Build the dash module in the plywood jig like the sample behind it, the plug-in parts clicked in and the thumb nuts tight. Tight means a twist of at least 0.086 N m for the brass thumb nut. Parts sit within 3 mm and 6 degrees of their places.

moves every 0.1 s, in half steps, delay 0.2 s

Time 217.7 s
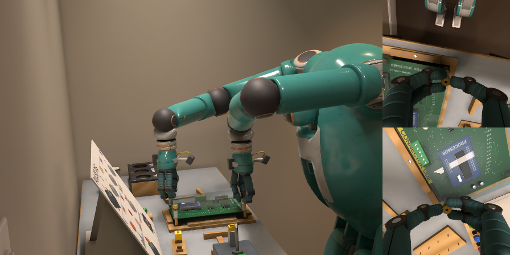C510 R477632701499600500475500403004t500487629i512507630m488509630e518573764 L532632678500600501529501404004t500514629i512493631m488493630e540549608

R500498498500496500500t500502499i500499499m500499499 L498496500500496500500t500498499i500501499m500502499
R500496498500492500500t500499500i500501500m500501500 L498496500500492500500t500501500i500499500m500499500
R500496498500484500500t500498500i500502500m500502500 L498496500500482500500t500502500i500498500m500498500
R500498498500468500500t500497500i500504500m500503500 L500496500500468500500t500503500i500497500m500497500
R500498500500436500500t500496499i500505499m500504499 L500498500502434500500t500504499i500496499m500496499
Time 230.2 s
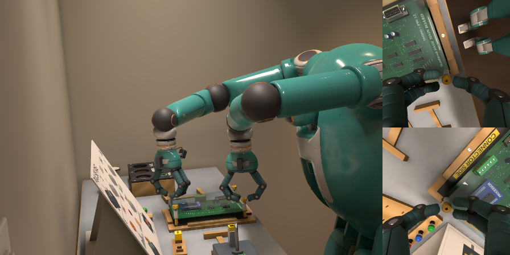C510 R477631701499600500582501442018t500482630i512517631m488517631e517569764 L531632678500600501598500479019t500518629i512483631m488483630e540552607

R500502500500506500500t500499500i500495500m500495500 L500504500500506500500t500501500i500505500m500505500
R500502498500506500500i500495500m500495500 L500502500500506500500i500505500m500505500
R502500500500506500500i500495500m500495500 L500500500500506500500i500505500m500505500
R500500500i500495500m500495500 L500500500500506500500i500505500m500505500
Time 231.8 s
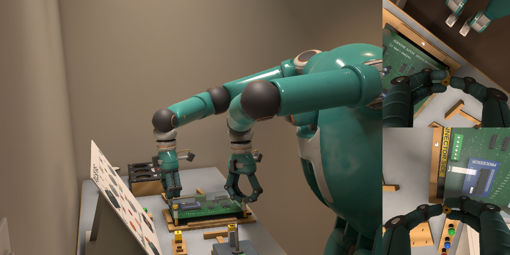C510 R477632701499600500526501404003t500487628i512505629m488508630e518572764 L532633678500600501562501422003t500513628i512493630m488494629e540550608

R500500498500528500500t500513492m500488493 L500500500500528500500
Ri500493496m500487493
R498500500i500494497
hold
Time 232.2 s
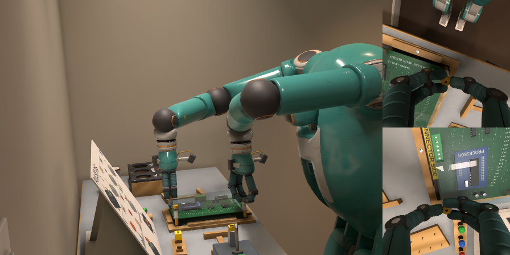C510 R477632701499600500505500400002t500487629i512503628m488508630e518572764 L532633678500600501544501410002t500513628i512493630m488495629e540550608

Lt500491494i500509495m500505497
L500498500t500497498i500503498m500502499
L500496500500494500500t500501500i500499500m500499500
L500496500500484500500t500502500i500498500m500498500
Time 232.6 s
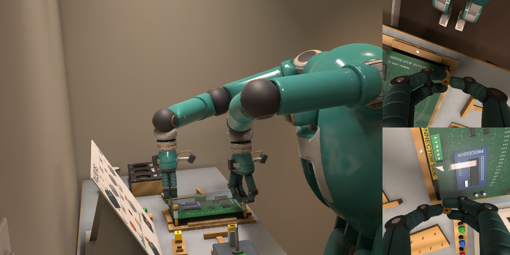C510 R477632701499600500505500400002t500487629i512502629m488508631e518572764 L532632678500600501545501411004t500514629i512491631m488495630e540550608

L500496500500468500500t500503499i500498499m500497499
L500498500500438500500t500504499i500497499m500496499e500498502
L500498500498408500500t500506500i500492499m500489499
L500498500498394500500t500503501i500491500m500489500
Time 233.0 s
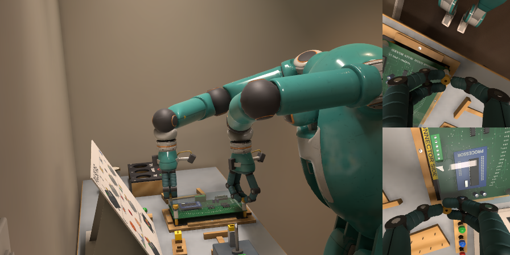C510 R477632701499600500505500400002t500487629i512502629m488508631e518572764 L532632678501600501566501425010t500517628i512489630m488491630e540550608

L500500500500398500500t500500501i500493500
L500500500500434500500i500498501m500497501
Lm500500501
hold
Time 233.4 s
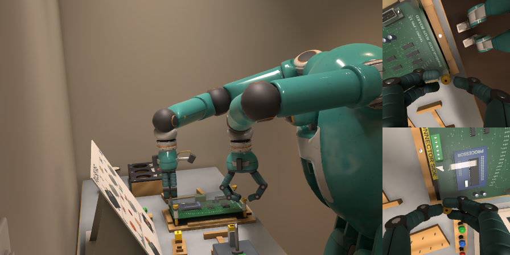C510 R477632701499600500505500400002t500487629i512503629m488508631e518572764 L532632678501600501598500482021t500519629i512481630m488481630e540552607

Li500501500m500501500
L498502500
hold
L500504502502500502500
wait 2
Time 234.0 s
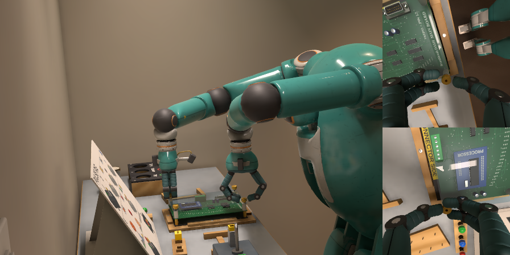C510 R477632701499600500505500400002t500487629i512503629m488508631e518572764 L532632679500600501599500483020t500519629i512482631m488482630e540552607

hold
Ri500495497m500486492 L498500500500502500500t500496500i500505500m500505500
L498500500500504500500
L500500500500506500500t500496500i500505500m500505500
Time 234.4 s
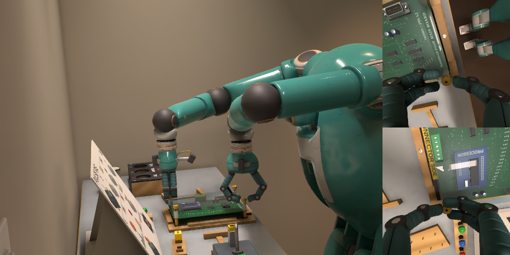C510 R477632701499600500505500400002t500487629i512503629m488508631e518572764 L532632679500600501599501483018t500518629i512483631m488483630e540552607

L500500500500506500500t500502500i500505500m500505500
L498500500500506500500i500505500m500505500
Li500505500m500505500
L500500500500504498500t500501500i500505500m500505500
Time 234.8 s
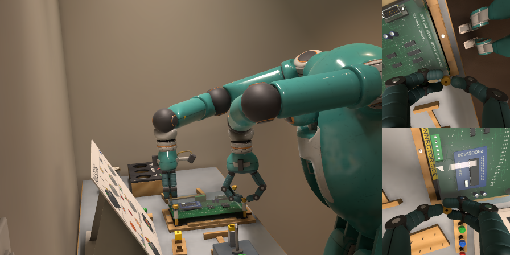C510 R477632701499600500505500400002t500487629i512503629m488508631e518572764 L531632679500600501598501478011t500518629i512490631m488490631e540552607

L500500500500508498500i500505500m500505500
L500502500500516500500t500496499i500502499m500502499
L502504500500526500500t500491496i500505496m500505496
L502504500500536500500t500486492i500508493m500508493
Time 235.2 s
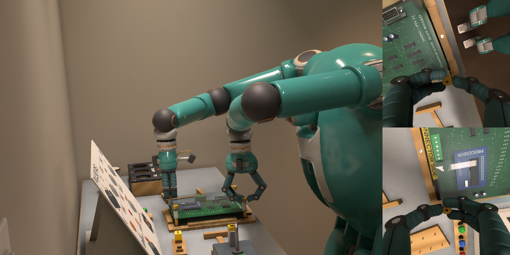C510 R477632701499600500505500400002t500487629i512503629m488508631e518572764 L531632679500600501596500472008t500518629i512493631m488493631e540552607

L500502500500544500500t500487493i500509494m500509494
L500500500500548502500t500487494i500510495m500510495
L500500500500548502500t500488494i500510495
L498500502500548500500
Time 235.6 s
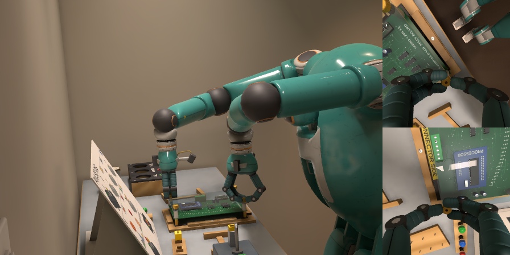C510 R477632701499600500505500400002t500487629i512503629m488508631e518572764 L532633679500600501581501441003t500513628i512494630m488494629e540551608

L498500502500548500500
L500500502500548500500
L500500502500544500500
L500500502500528500500
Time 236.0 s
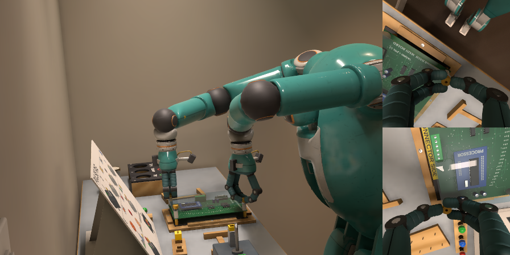C510 R477632701499600500505500400002t500487629i512503629m488508631e518572764 L532633678500600501556501417002t500514628i512493630m488496629e540550608

hold
hold
L500498502498498500500t500488493
L500494502498494500500t500492495i500505496m500503497
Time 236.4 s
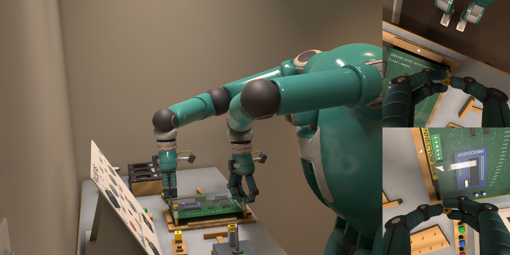C510 R477632701499600500505500400002t500487629i512503629m488508631e518572764 L531633679500600502548501413002t500514629i512493630m488495629e540550608

L500496502500482500500t500499499i500496499m500494500
L500496502502468500500t500504501i500490500m500488501
L500498502500436500500t500505501i500490501m500488501e500498500
L498498502500406500500t500505501i500491501m500490501
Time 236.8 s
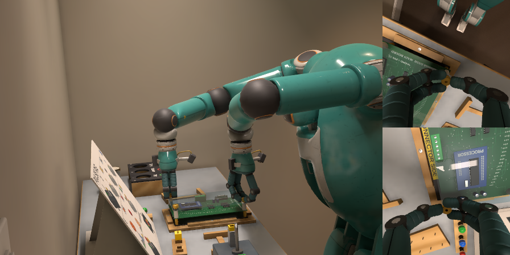C510 R477632701499600500505500400002t500487629i512503629m488508631e518572764 L532632679500600501559501419009t500515629i512490630m488490630e540550608

L498500500500392500500t500503500i500496500m500496500
Ri500496498m500486491 L500502498500398500500t500501500i500499500m500499500
L500500498500436500500t500499500m500501500
L500500500500476500500
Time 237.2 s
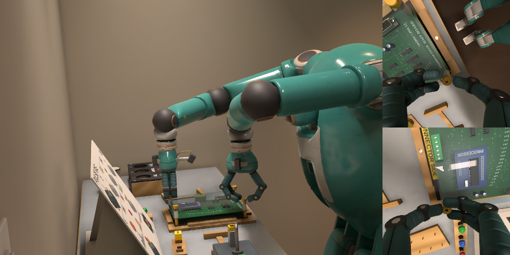C510 R477632701499600500505500400002t500487629i512503629m488508630e518572764 L532632679500600501599500484021t500520630i512482630m488482630e540551608

hold
hold
L500502500500502498500t500496500i500504500m500504500
L500502500500504498500t500495500i500505500m500505500
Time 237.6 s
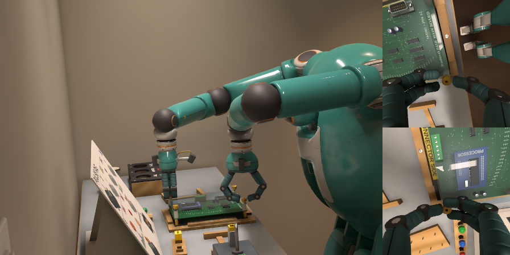C510 R477632701499600500505500400002t500487629i512503629m488508630e518572764 L531632679500600501599500489019t500518630i512482630m488482631e540552607

L500500500500506498500m500505500
L500500500500506500500t500501500i500505500m500505500
L498500500500506500500i500505500m500505500
L498500500500506500500i500505500m500505500
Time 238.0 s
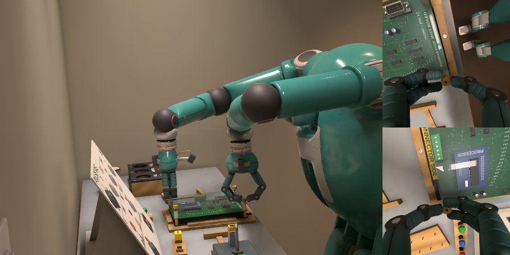C510 R477632701499600500506500400002t500487629i512503629m488508630e518572764 L532632679501600501599499485011t500515630i512487630m488487631e540552607

L498500500500506500500i500505500m500505500
L500500500500506500500i500505500m500499500
L500502500500514500500t500497499i500501500m500502499
L502504500500526500500t500493497i500503498m500505497
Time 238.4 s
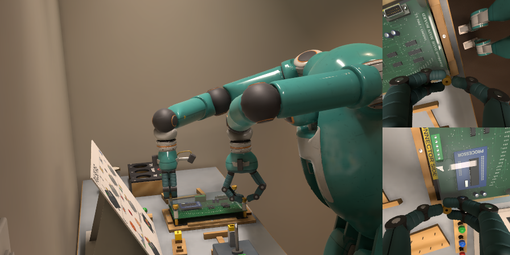C510 R477632701499600500506500400002t500487629i512503629m488508630e518572764 L531632679501600501598499480009t500517630i512493631m488490631e540552608

L500504498500538500500t500490495i500505496m500508496
L500502498500544500500t500490494i500506495m500508495
L498502500500546500500t500490495i500507496m500509496
L498500500500548500500
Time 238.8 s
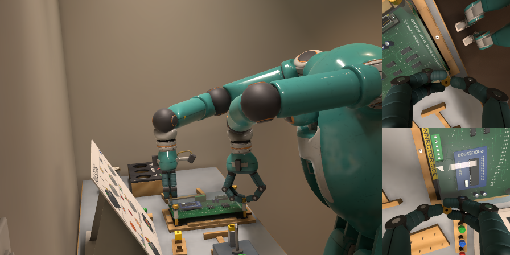C510 R477632701499600500506500400002t500487629i512503629m488508630e518572764 L532633679501600501590500457004t500514629i512494629m488492630e540551608

L498500500500548500500m500507497
L498500502500548500500
L500500502500548500500t500490494i500508495m500507496
L500500502500544500500t500488493i500510495m500507496
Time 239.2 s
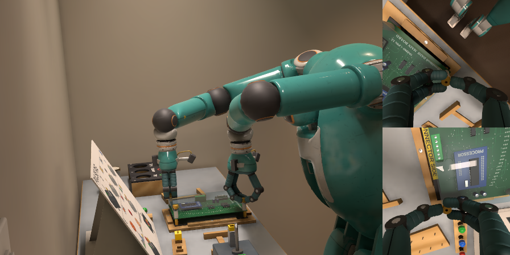C510 R477632701499600500506500400002t500487629i512503629m488508630e518572764 L532633679501600501567500425003t500514629i512493630m488495630e539551608

L500500502500528500500t500487492i500512494m500507496
hold
Lt500486492i500513493m500506497
Li500512494m500508496
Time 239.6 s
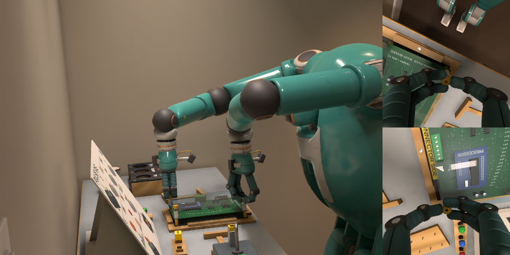C510 R477632701499600500506500400002t500487629i512503629m488508630e518572764 L531633678501600501553500415002t500513629i512493630m488497629e539550608

Lm500507495
L500498502500498500500t500491494i500506496m500502497
L500494502500494500500t500499498i500497499m500493500
L500494502500484500500t500505500i500491500m500486501e500492502
L499496504500468500500t500506501i500491500m500486501
L500498502500440500500t500505501i500491500m500488501
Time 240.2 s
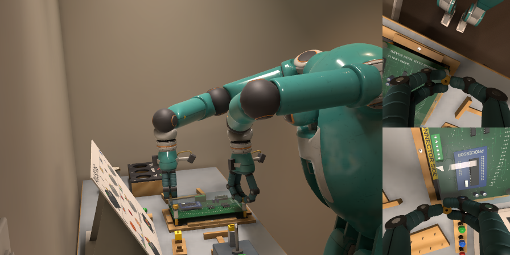C510 R477632701499600500506500400002t500487629i512503629m488508630e518572764 L531632678501600501555500417006t500514629i512490630m488494629e539549608

L502500500500416500500i500496501m500495501
L500502498500404500500t500501500i500499500m500499500
L500500500500402500500t500499499m500501500
L498500500500402500500e500506498
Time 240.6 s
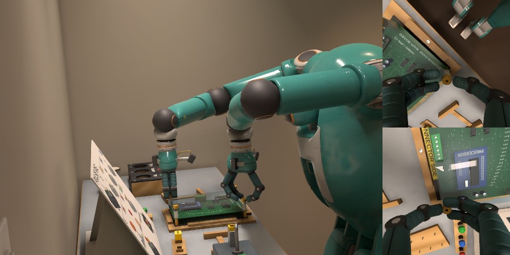C510 R477632701499600500506500400002t500487629i512503629m488508630e518572764 L532632679501600501592500460022t500520630i512482631m488481631e540551608

L500500500500402500500t500499500
L500500500500402500500
L500500500500402500500
L500500500500402500500
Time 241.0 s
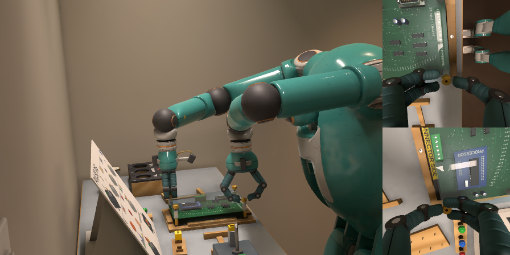C510 R477632701499600500506500400002t500487629i512503629m488508630e518572764 L532632679500600501597499522020t500519629i512482631m488482630e540553607

L500502500500408500500
L500502500500442500500
L498500500500478500500
hold
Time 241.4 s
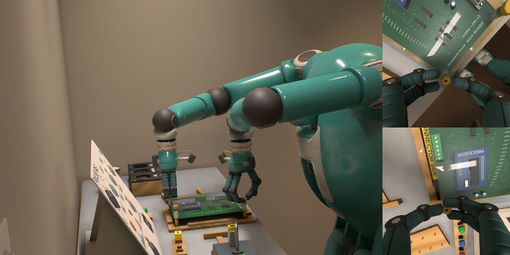C510 R477632701499600500506500400002t500487629i512503629m488508630e518572764 L532632679500600501560499580020t500519630i512482631m488482630e540556606

L500500500
Ri500495496 Lt500496500i500504500m500504500
L500500500500504500500i500505500m500505500
L498502500t500496500i500505500e498492502
L498502500500506500500t500496500i500505500m500505500
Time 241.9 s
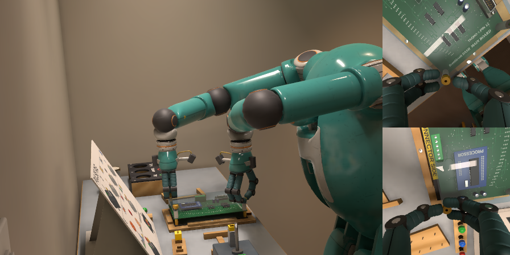C510 R477632701499600500506500400002t500487629i512503629m488508630e518572764 L532632679500600501560499580015t500516630i512484631m488485631e540556606

L498500500500506500500t500502500i500505500m500505500
L500500498500506500500i500505500m500505500
L500500498500504500500i500505500m500500499
L500502500500506500500i500505500m500499500
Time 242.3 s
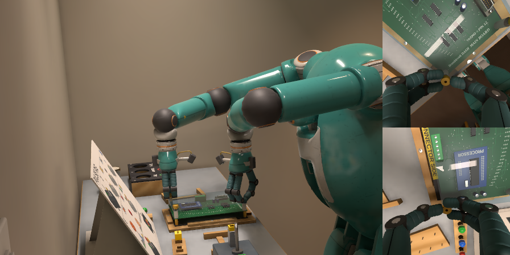C510 R477632701499600500506500400002t500487629i512503629m488508630e518572764 L531632679500600501562499578010t500515630i512489631m488488631e540554607

L500502500500508500500t500499500i500501500m500501500
L500502500500522500500t500495498i500502498m500505499
L500502500500538500500t500491495i500505496m500508496
L500502500500554500500
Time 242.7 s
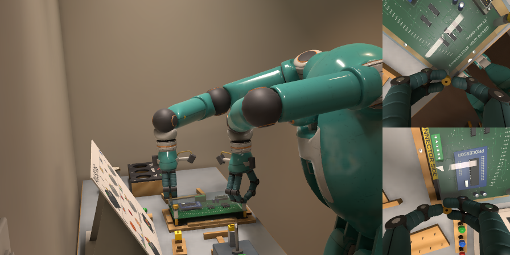C510 R477632701499600500506500400002t500487629i512503629m488508630e518572764 L531632679500600501570499572008t500516630i512492631m488490631e540554607

L500502500500568500500t500493496m500505497
L500502500500574500500t500492497i500506498m500506498
Ri500495498 L498500500500574500500t500493497m500505498
L498500500500574500500i500506497
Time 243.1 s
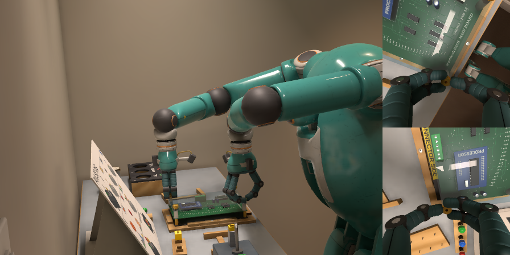C510 R477632701499600500506500400002t500487629i512503629m488508630e518572764 L532633679500600501594500533004t500514628i512493630m488493629e540553607

L498500502500576500500t500492496i500508496
L498500502500576500500t500490495i500509495m500505498
L498500502500574500500t500489494i500510494m500505497
L498500502500574500500
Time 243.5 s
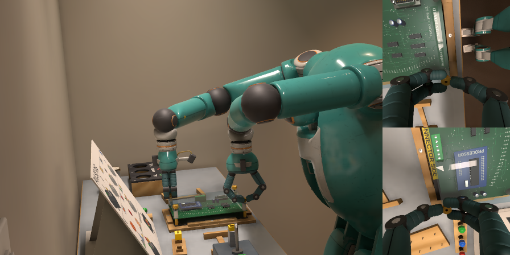C510 R477632701499600500506500400002t500487629i512503629m488508630e518572764 L532633678500600501598500479003t500514629i512493630m488495629e540552608

L498500502500576500500m500503498
L498500502500576500500m500502499
L498498502500570500500i500510495m500503497
L499498504500544500500
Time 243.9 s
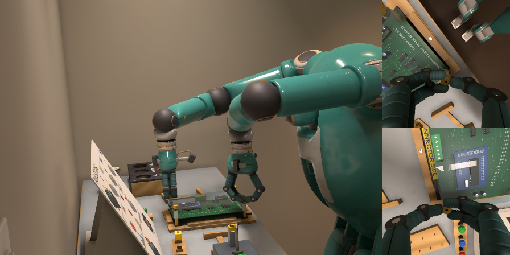C510 R477632701499600500506500400002t500487629i512503629m488508630e518572764 L532633678500600501577501436001t500513629i512492630m488498628e540550608

L499500504
L499500504500504500500m500499500
hold
hold
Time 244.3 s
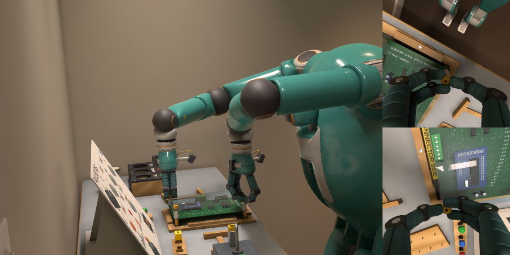C510 R477632701499600500506500400002t500487629i512503630m488508630e518572764 L531633678500600501557501418001t500513629i512491631m488500626e539550608

L499496504500496500500t500492495i500509495
L499494504500492500500t500497499i500503499m500499500
L499494504500484500500t500501500i500499500
L499496504500468500500t500502500i500499500m500498500
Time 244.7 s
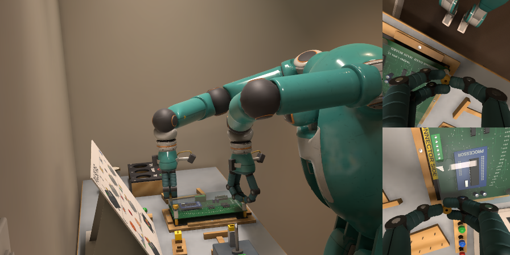C510 R477632701499600500506500400002t500487629i512503630m488508630e518572764 L531632678500600501558501419001t500513629i512490631m488499627e540550608

L499498504500436500500t500503499i500497499m500496500e499498504
L500500502500406500500t500503499i500496499m500495501
L500500502500392500500t500506500i500493499m500485503
L502500502500396498500t500506500i500495500m500482504
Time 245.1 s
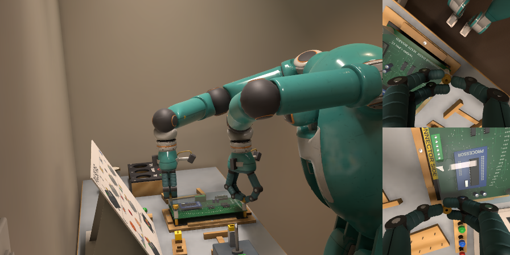C510 R477632701499600500506500400002t500487629i512503630m488508630e518572764 L531632678500600501582501443007t500517630i512488631m488498626e540550608

L502500502500434500500t500502500m500481505
L500500500500476500500t500498500m500490503
Lm500499501
Lm500503500
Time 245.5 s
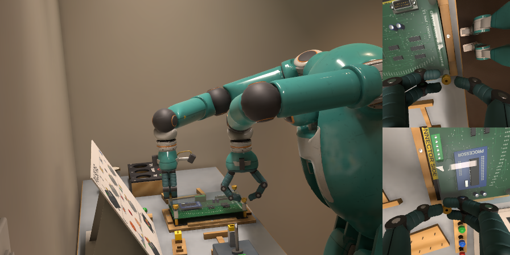C510 R477632701499600500506500400002t500487629i512503630m488508630e518572764 L532632679500600501600500499023t500521629i512483631m488479630e540552607

Lt500494500i500504500m500504500
L498504500i500505500m500505500
L498504498498504500500t500496500i500505500m500505500
L500504498500506500500t500502500i500505500m500505500
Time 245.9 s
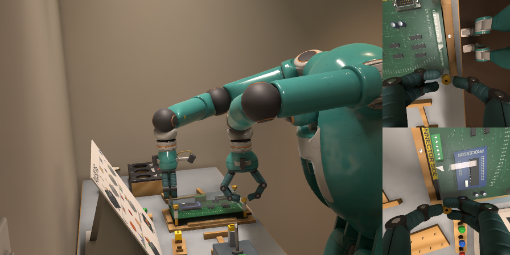C510 R477632701499600500506500400002t500487629i512503630m488508630e518572764 L532632679500600501600500498015t500516630i512485631m488482631e540552607

L498502500500506500500i500505500m500505500
L498502500500506500500i500505500m500505500
Li500505500m500505500
L500500500500504500500i500501500m500505500
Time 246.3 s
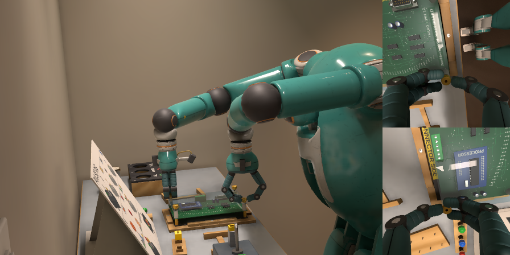C510 R477632701499600500506500400002t500487629i512503630m488508630e518572764 L531632678500600501600500495012t500517630i512490631m488487631e540552607

L500500500500508500500m500505500
L500500500500516500500m500505500
L500502500500526500500t500495498i500505497m500502498
L502502500500536500500t500492496i500507496m500503497
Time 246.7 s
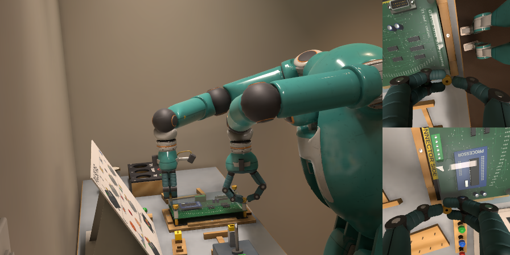C510 R477632701499600500506500400002t500487629i512503630m488508630e518572764 L531632679500600501599500487009t500518630i512491631m488493631e540552608

L502502500500544500500t500491496i500507496m500503496
L500502500500548500500t500492496i500507496m500505497
L500500500500548500500t500492496i500508496m500506497
L500500500500548500500t500491495i500509495
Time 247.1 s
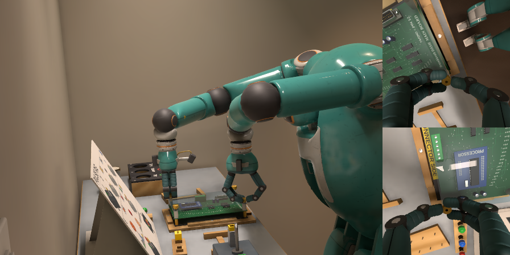C510 R477632701499600500506500400002t500487629i512503630m488508630e518572764 L532633678500600501591500458005t500515629i512492630m488494629e540551608

L500500500500548500500t500490495i500510495m500506497
L500500500500548500500t500489493i500511493m500506496
L500500500500544500500t500490494i500510495
L498500500500528500500t500492495i500508496m500504497
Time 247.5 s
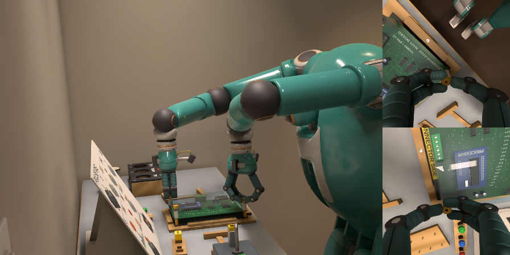C510 R477632701499600500506500400002t500487629i512503630m488508630e518572764 L532633678500600501574500432003t500514628i512493630m488495629e540550608

Lt500491495i500509495m500505497
Lt500489494i500511494m500506497
Lt500489493m500506496
Ri500494496 Lt500487493i500513493m500508496
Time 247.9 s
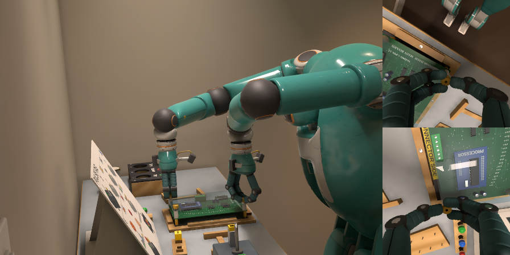C510 R477632701499600500506500400002t500487629i512503630m488508630e518572764 L532633678500600501561501421003t500514628i512493630m488495629e540550608

hold
hold
L500498502500498500500t500493497i500507497m500504498
L500494502498494500500t500500499i500501500m500500499
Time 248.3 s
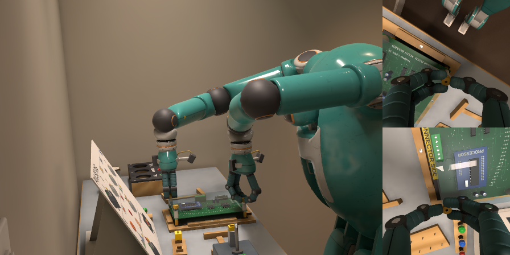C510 R477632701499600500506500400002t500487629i512503629m488508630e518572764 L532633678500600501562501421002t500513629i512493630m488496629e540550608

L500496500500484500500t500502500i500499500m500498500e497490504
L500498500500470500500t500503499i500497499m500497499
L500498500500438500500t500503499i500496499m500496499
L500498500500408500500t500506499i500491499m500490499
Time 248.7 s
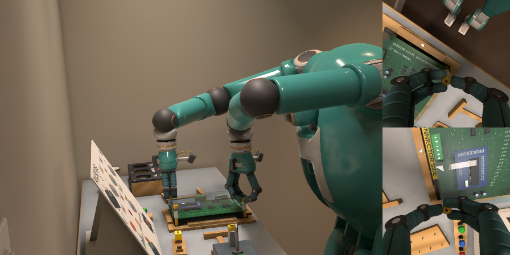C510 R477632701499600500506500400002t500487629i512503629m488508630e518572764 L532632678500600501571500430007t500516629i512491631m488494630e539549608

L500498500500394500500t500505500i500491499m500489499
L500500500500398500500t500502501i500494500m500491501
L500500500500434500500t500498501m500496501
hold
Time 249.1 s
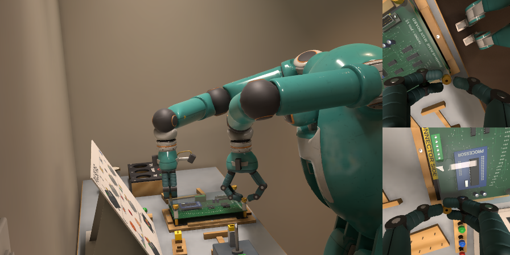C510 R477632701499600500506500400002t500487629i512503629m488508630e518572764 L532632678500600501599500484020t500521628i512483630m488485629e540551608

Lm500500501
hold
L498502500t500495500i500504500m500503500
L498502500500502500500i500505500m500505500
L500504502500504500500m500505500
